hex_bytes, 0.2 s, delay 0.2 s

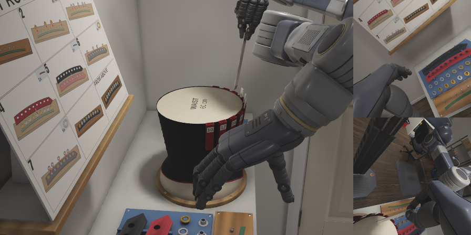R 154 281 956, -18 98 -12, 61 2 -79, 0, tips 15 38 124, 17 51 125, 7 45 63, -10 43 56, -22 41 51. L 80 366 461, 0 100 0, 99 0 -14, 96, tips 15 12 123, 21 -106 124, 4 -106 125, -13 -107 122, -28 -104 102. Base. Camera 728, -2 46 89, 100 5 0

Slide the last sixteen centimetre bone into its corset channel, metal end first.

8198058C07F78017A9FFA80E80A7FF8008008008008008008008008008008008007F97FF803800800800000800800800800800800800800800800800800800800800800800800
